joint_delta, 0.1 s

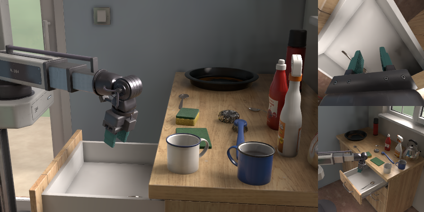R joints 32 77 78 0 -107 3, 476 -263 898, -25 16 -95, 57 82 -2, 44. Torso joints 603. Base. Camera 662 -1426 1382, -4 95 -31, 100 4 0

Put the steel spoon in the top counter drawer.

R452491491586486718500
